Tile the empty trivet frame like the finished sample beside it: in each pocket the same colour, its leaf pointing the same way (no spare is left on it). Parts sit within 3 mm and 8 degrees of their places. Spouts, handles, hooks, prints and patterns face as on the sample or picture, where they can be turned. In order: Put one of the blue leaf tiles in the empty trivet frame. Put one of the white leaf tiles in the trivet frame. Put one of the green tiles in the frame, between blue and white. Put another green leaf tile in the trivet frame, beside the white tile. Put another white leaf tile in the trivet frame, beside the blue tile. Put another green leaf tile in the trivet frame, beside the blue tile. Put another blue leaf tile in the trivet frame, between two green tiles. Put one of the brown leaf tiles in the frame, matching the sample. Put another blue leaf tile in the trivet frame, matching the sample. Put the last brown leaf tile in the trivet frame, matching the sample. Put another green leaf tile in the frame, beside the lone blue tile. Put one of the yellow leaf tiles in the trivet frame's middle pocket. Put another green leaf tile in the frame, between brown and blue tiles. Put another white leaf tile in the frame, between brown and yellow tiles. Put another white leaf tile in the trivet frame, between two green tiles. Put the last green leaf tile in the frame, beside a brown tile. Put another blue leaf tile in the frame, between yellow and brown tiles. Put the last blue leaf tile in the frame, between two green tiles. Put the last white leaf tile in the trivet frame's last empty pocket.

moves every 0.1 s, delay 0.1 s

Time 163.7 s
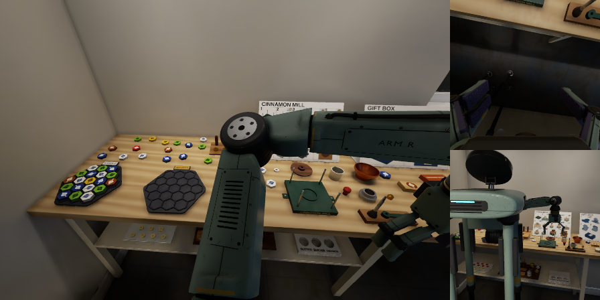C534 R594590296500600500600500509120e512549328 E494534

hold
B501498500
B504494502
B508488503
B513482505
B517476506
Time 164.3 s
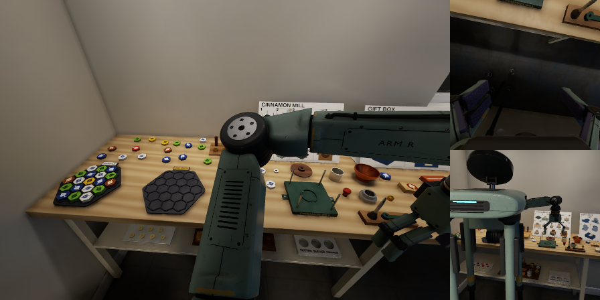C534 R594590296500600500600500509120e513549329 E494534

B520471508
B523467509
B526463510
B528461510
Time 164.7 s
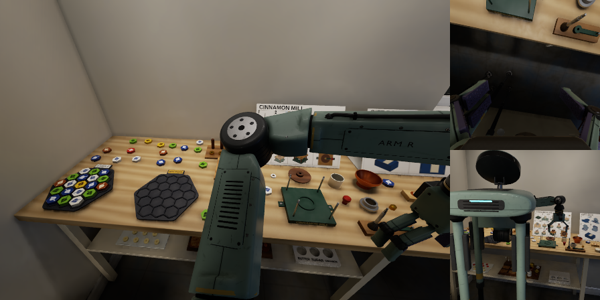C534 R594590296500600500600500509120e513549330 E494534

B529458511
B531456512
B531456512
B532455512
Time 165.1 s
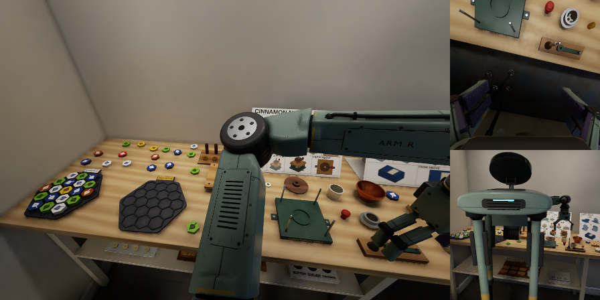C534 R594590296500600500600500509120e513549331 E494534

B530457511
B529459511
B526463510
B524466509
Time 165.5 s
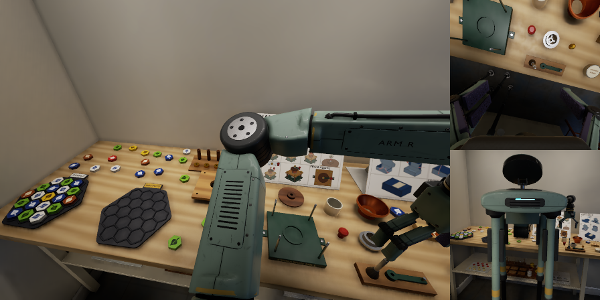C534 R594590296500600500600500509120e511549328 E494534

B521469508
B518475507
B514480506
B510486504
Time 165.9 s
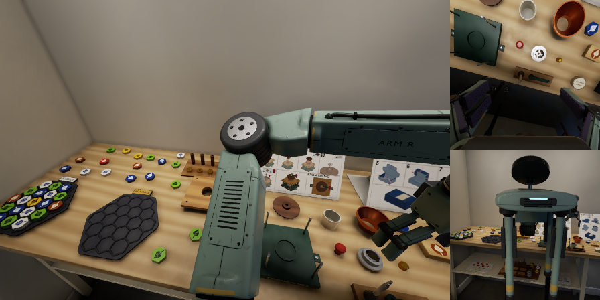C534 R594590296500600500600500509120e512549329 E494534

B506491502
hold
hold
hold
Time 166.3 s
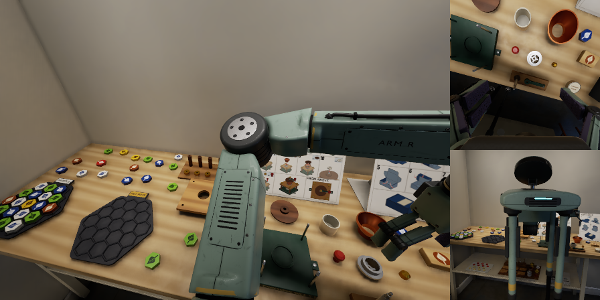C534 R594590296500600500600500509120e512549328 E494534

E499505
E494525
E487552
E482570
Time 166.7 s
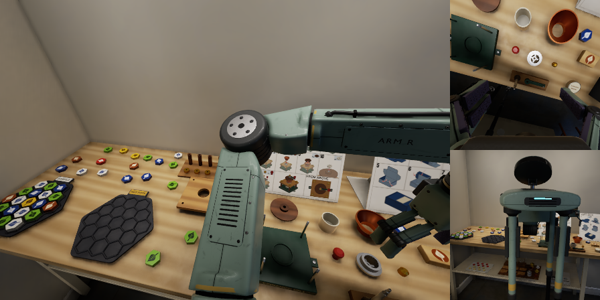C537 R593589297500600500599500511120e511548329 E494537

E483566
hold
hold
hold
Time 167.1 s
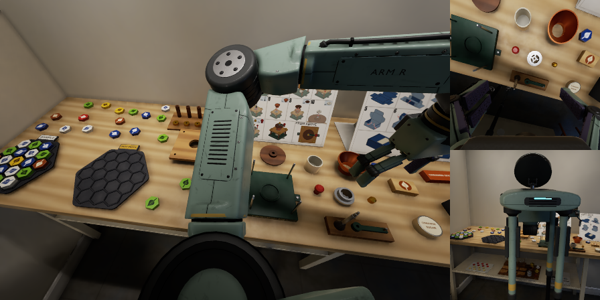C551 R588584305500600500599500517120e504543332 E490551

hold
hold
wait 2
R506505505500503500460
R514510511500507500460
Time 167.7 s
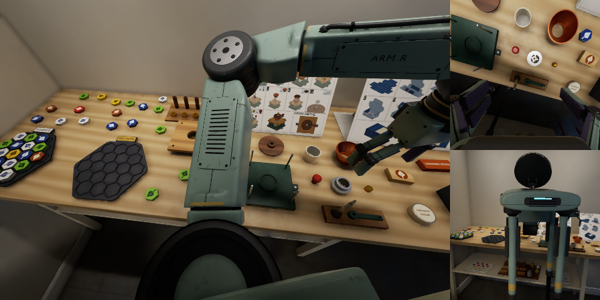C552 R588584306500600500599500517120e504543332 E490552

R523516518500511500460
R529519522500514500460
R534521526500516500460
R537523529501518499460e529515499
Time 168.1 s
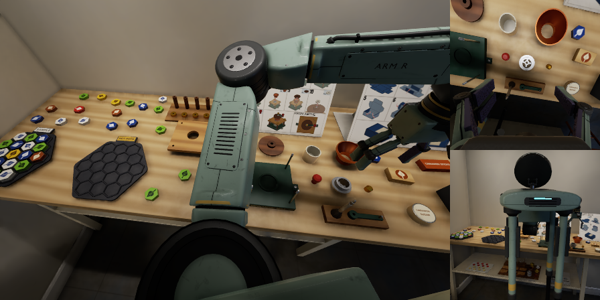C552 R598591314499600499600501501097e514550333 E490552

R538523530501518499460
R538523530501518499466
R538523530500518499500
R539524531501518499500
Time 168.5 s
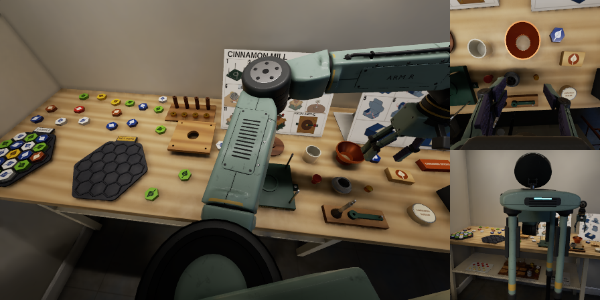C552 R613600326499600499597500475061e527557332 E490552

R538524530501518499500e535514489
R537524528501518499500e537510485
R537526528501518499500
R535527527501518499500
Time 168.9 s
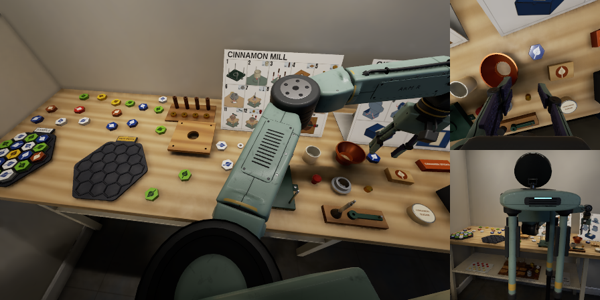C552 R629610338499600499588500452050e542562326 E490552

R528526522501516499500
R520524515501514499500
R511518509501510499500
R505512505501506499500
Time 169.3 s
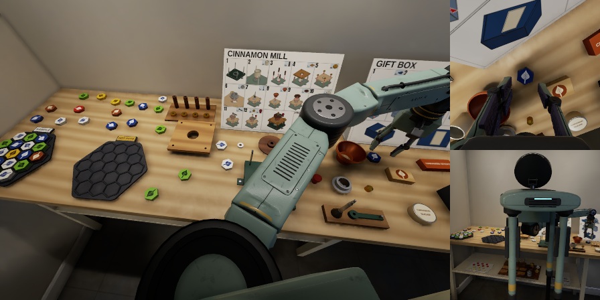C552 R639620346499600499575500434050e554568319 E490552

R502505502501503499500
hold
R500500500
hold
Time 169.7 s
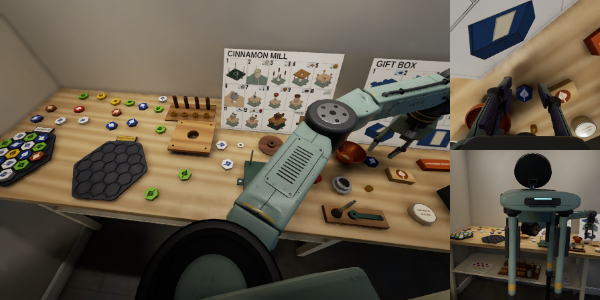C552 R640622346500600500572500431050e554568319 E490552

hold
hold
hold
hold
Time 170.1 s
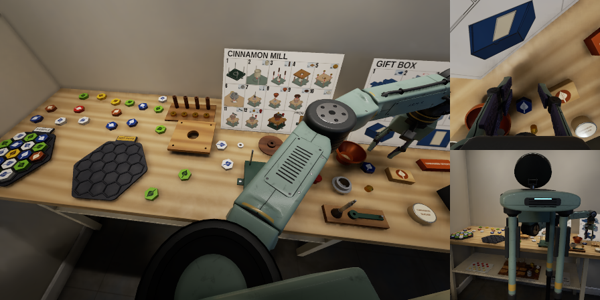C552 R639622346500600500572500431050e553569319 E490552

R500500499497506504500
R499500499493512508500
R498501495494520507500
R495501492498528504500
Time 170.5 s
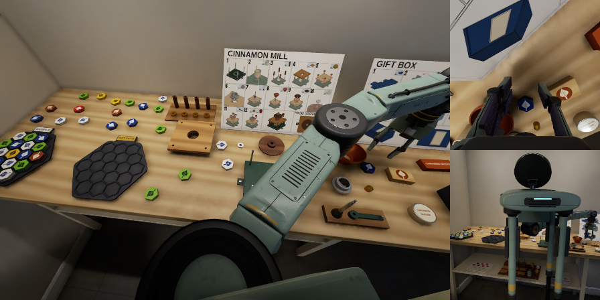C552 R639622346493600494564500424050e562569311 E490552

R492500493500535501500e487497513
R492500492500538500500e484495516
R492500492500538500500
R492501491500539500500
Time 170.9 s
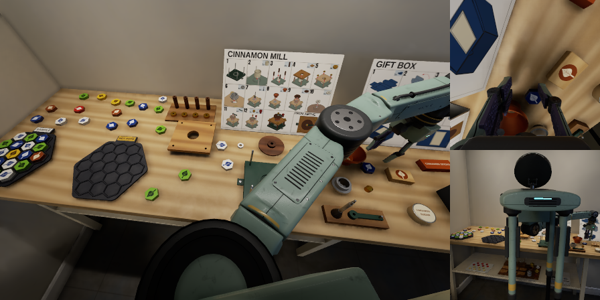C552 R637623343490599497528500404050e558568315 E490552

R492500492500538500500
R492500491500538500500
R492500491499539501500e485496510
R492500492499538501500
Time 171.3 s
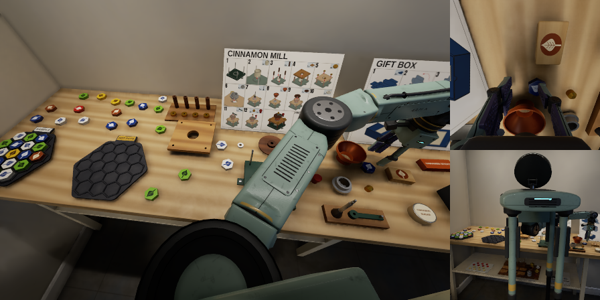C552 R633622339491599504467501406050e549567322 E490552

R492501492500538500500
R492501492500537500500
R492500492500536500500e484498510
R493500493500532500500e487497508
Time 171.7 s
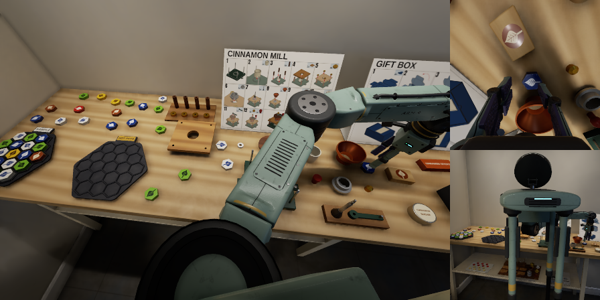C552 R630623336494599508422500437050e543567326 E490552

R494500495500524501500e491498505
R496502497499517501500e494501503
R499505498499509500500
R499511499
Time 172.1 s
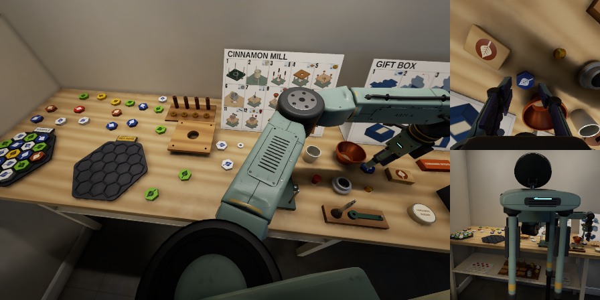C552 R628623334496599510407500464050e540567328 E490552

R500514500500501500500
R500514500
R500510500
R500505500500499500480
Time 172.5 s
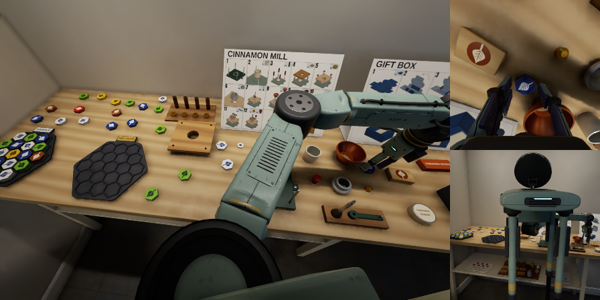C552 R628629334496599510406500466050e539570328 E490552

R500502500
R500501500
hold
hold
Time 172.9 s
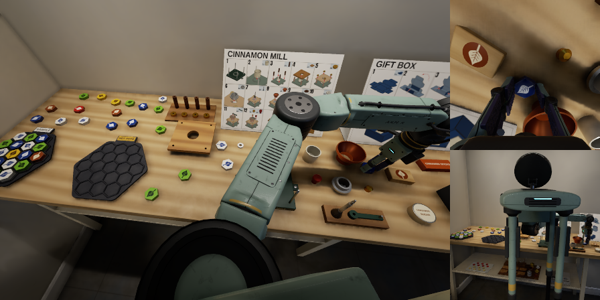C552 R628630334496599510406500465040e539570328 E490552

hold
hold
hold
R500494500
R500487499
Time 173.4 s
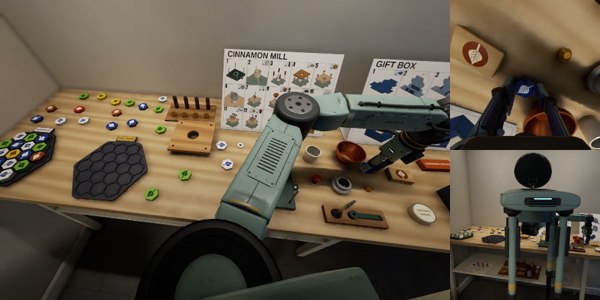C552 R628630334496599510406500465039e539570328 E490552

R498477498
R496470496e496484500
R492462494e495477500
R489457490
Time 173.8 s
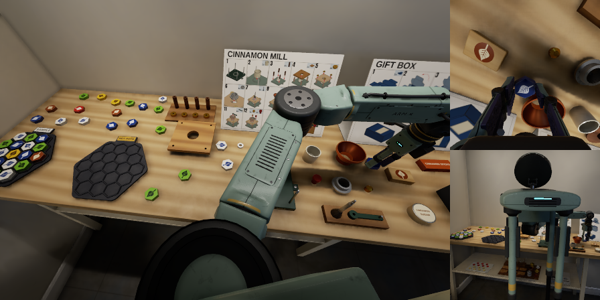C552 R626618332497599510406500465039e538564328 E490552

R483457487
R477461485
R469467486e474482507
R463475487e468486509
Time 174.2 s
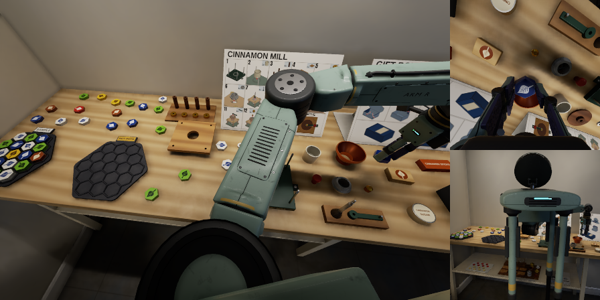C552 R617602327497599510406501465039e530556330 E490552

R457485490e462491511
R454495493e457488509
R451500495e452483506
R452501496499499501500e454487504
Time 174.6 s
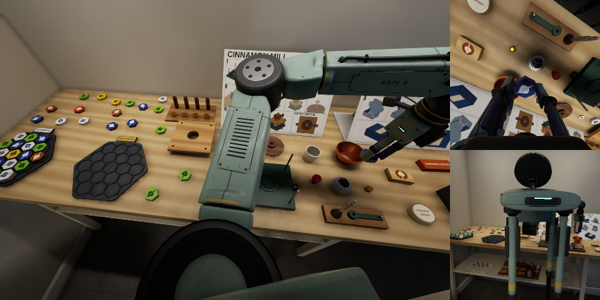C552 R599598323497599511406501465039e513551334 E490552

R451501497499492501500e454494504
R451501497499484501500e455496502
R452500497499474501500e457495499
R452500497499465501500e457493496
